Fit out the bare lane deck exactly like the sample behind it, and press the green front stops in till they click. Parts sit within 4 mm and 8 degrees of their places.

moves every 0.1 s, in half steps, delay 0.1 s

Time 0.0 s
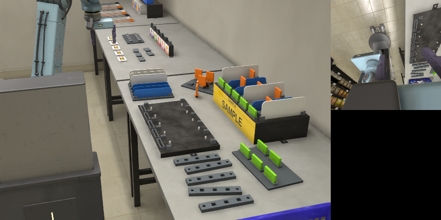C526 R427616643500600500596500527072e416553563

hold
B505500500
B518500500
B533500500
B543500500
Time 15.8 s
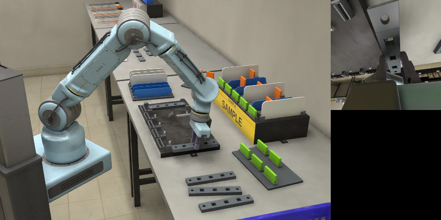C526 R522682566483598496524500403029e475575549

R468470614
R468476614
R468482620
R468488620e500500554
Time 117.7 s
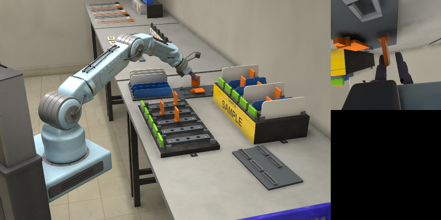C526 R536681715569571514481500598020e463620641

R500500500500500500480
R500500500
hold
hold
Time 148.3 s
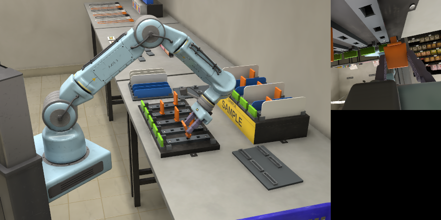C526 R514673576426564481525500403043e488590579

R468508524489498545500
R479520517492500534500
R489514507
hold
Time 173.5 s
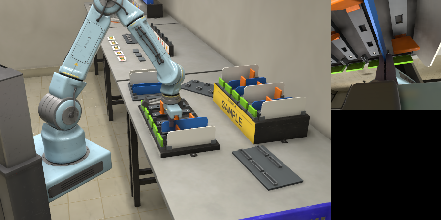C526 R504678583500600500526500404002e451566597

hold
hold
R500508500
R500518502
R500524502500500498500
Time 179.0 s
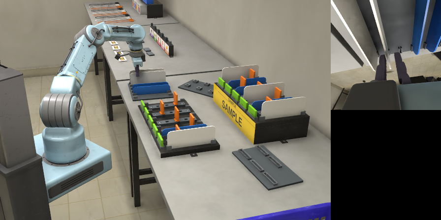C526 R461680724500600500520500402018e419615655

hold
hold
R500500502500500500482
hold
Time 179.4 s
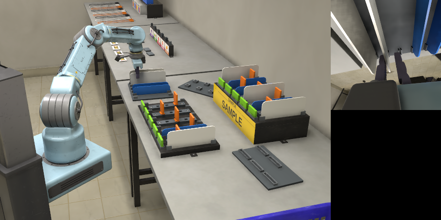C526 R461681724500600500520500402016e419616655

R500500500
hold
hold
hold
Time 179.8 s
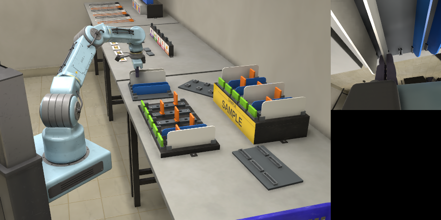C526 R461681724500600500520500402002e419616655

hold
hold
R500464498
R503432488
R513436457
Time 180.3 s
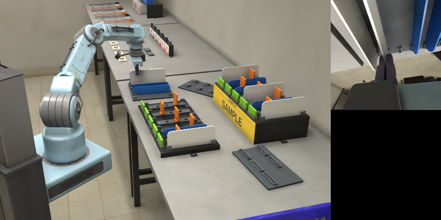C526 R461673723500600500520500402002e419612654

R523460425500498500500
R531470402
R533476390
R534480386500498500500e487426449
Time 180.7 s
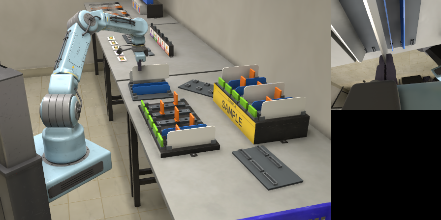C526 R467667704500600501521501402002e416594644

R534480384
R536480384498498500500
R536482384
R538480382
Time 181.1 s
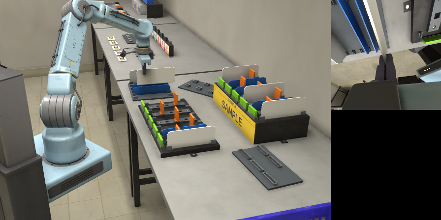C526 R475662679500600501522501403002e416580632

R536480384498498500500
R536480384e514454445
R536482386500498500500e516458447
R535482388
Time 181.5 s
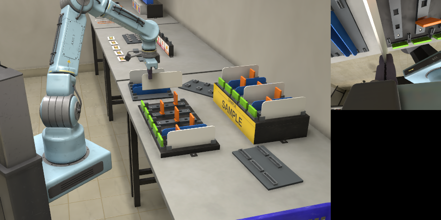C526 R482659657500600501523501403002e418571623

R536480384
R534480386498498500500
R536480386
R535482388500498500500
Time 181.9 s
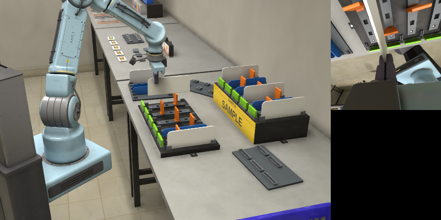C526 R491654628500600501525501403002e424562606

R533484388500498500500
R531500396e522490465
R526524414
R518546445
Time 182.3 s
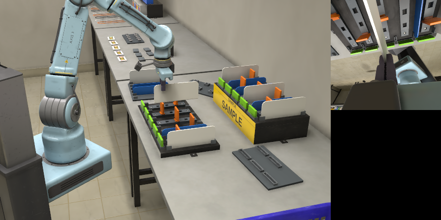C526 R497655606500600501526501403002e430559598

R510556469
R505562486
R502560496500498500500
R500542498
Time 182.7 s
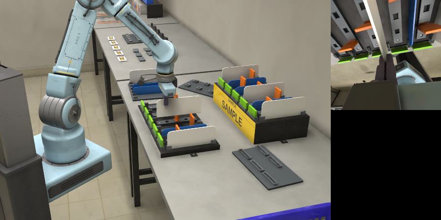C526 R499668602499600501526501403002e438563602

hold
hold
hold
hold
R500508502
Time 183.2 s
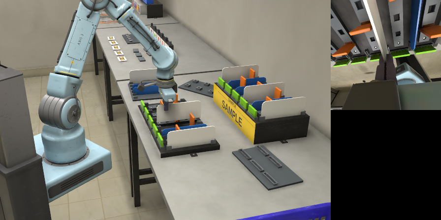C526 R499670602500600501527501404002e439564603

R498518502
R498524502
R498526500
R500528500
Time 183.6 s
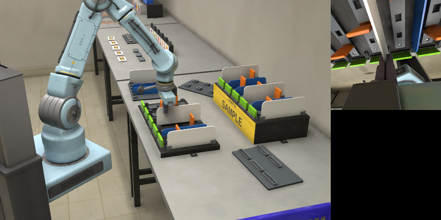C526 R498675602500600501526501404002e441566605

R500524500
R500514500
R500506500
hold
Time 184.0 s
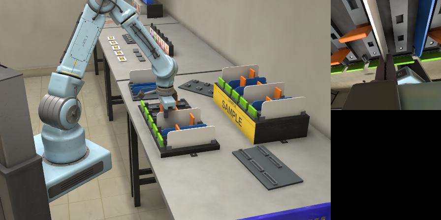C526 R499678602500600501526501404002e444567606

hold
R500500502500500500512
hold
hold
hold
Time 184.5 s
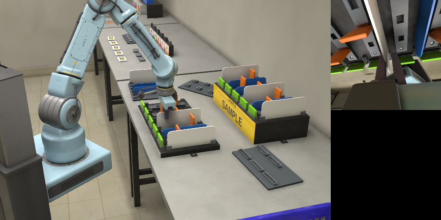C526 R499678602500600501526501404018e444567606

hold
hold
hold
R500464504
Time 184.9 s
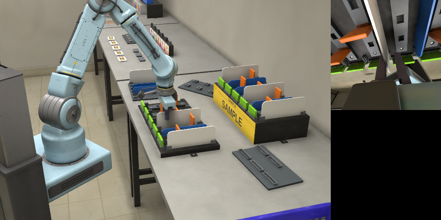C526 R499678602500600501526501404018e444567606

R495434514e451476487
R481446551500502498500
R466480592
R459500612498502500500
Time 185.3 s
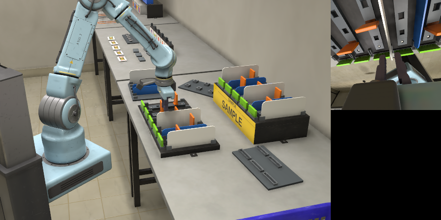C526 R496668610501600501526501403018e433564607

R454510613
R456514617500502500500
R456514613
R454514615502502500500e460532556
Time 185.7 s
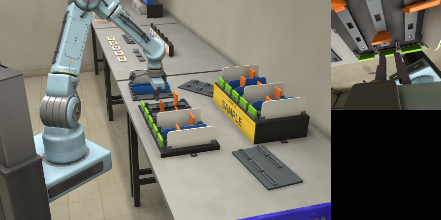C526 R486670635500600500524500403018e424569618

R456514615
R456512615500502500500
R457512611
R454514615500502500500
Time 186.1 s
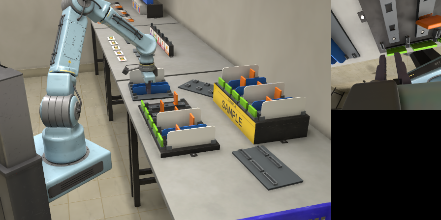C526 R476673660500600500523500403018e416577629

R456514615502502500500
R456514615502502500500
R457514611e475556548
R461512598500502500500
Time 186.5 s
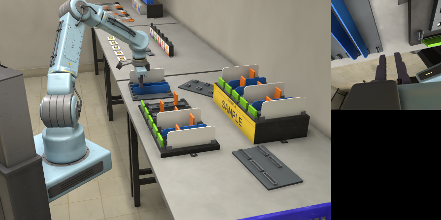C526 R466676684500600500521500402018e410588640

R471508576
R487504539
R495502514502500500500
hold
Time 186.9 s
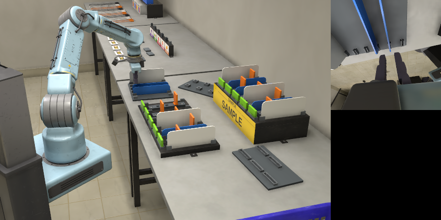C526 R461678698500600500520500402018e409594645

hold
hold
R522518495
R541534493
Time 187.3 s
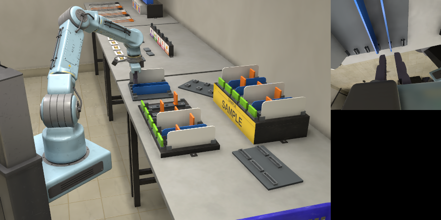C526 R461678698500600500521500402018e410594645

R532540494
R510534497
R500530496
R502526494
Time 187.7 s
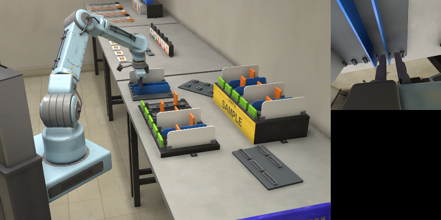C526 R467686697500600500521500402018e414598647

R500514496
hold
hold
R500500500500500502482
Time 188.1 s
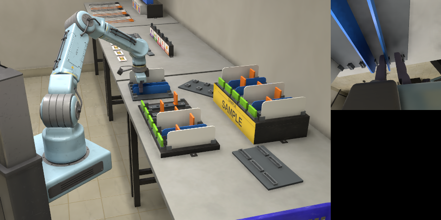C526 R467688696500600500520500402018e414599648

hold
hold
hold
hold
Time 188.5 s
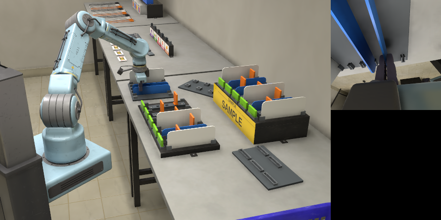C526 R467688696499600500521500402002e414599648

hold
hold
hold
R500464498
R505430486
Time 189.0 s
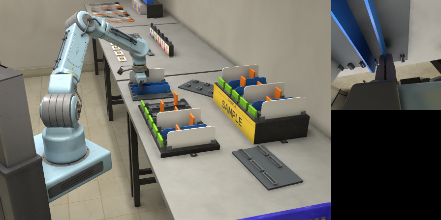C526 R467686696499600500520500402002e414597647

R519428449e497444462
R532448410500498500500e503436452
R537460392e512434447
R542464383500498500500e518438443
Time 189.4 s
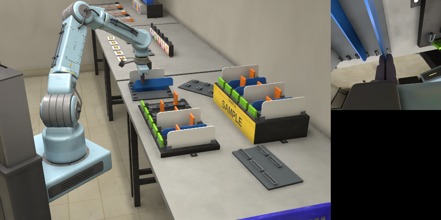C526 R473673679500600501521501402002e415584637

R540470386
R540472386498496500500
R542470383
R542470383500498500500
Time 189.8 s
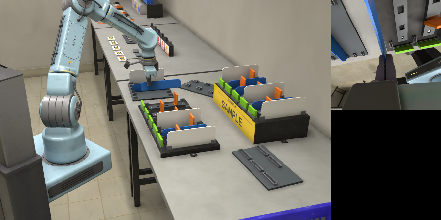C526 R482667654500600501524501403002e420572623

R540470384500498500500
R539474388498496500500
R537492396e527480460
R532514410e530492478
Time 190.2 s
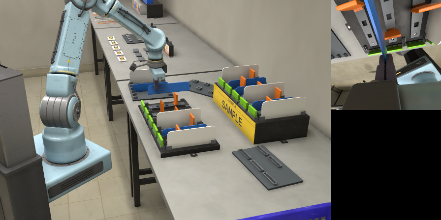C526 R490662630500600501526501403002e426565611

R520540439e532506498
R510558469500498500500e533518516
R505566488
R502560496
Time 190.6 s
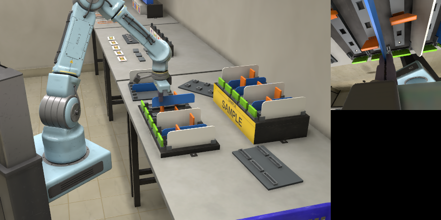C526 R494673621499600500527501404002e434568613

R500536498
R500512500
hold
hold
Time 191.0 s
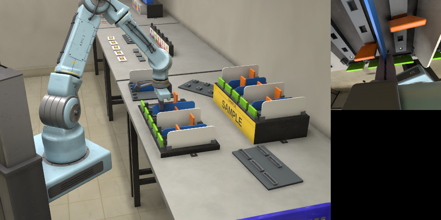C526 R494678621500600500527501404002e436570615

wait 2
R500508500
R500518500
R500524500
R500526500
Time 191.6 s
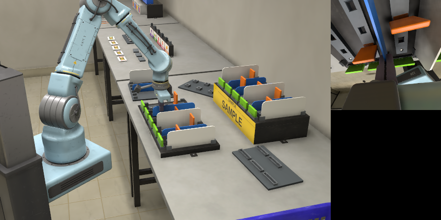C526 R494681621500600500527501404002e438571616

R500526500
R500526500
R498516500
hold
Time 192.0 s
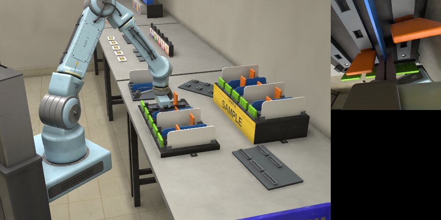C526 R494686621500600500527501404002e440573618

hold
hold
R500502502500500498512
R500500502
hold
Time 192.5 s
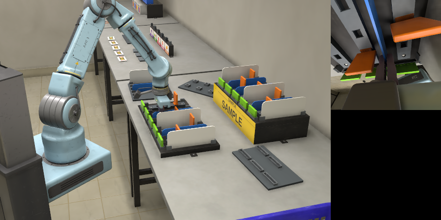C526 R493686621500600500527500404014e440573618

hold
hold
hold
hold
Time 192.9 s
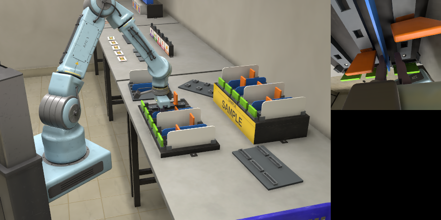C526 R493686621500600501527500404018e440573618

hold
hold
R498464506
R493432518
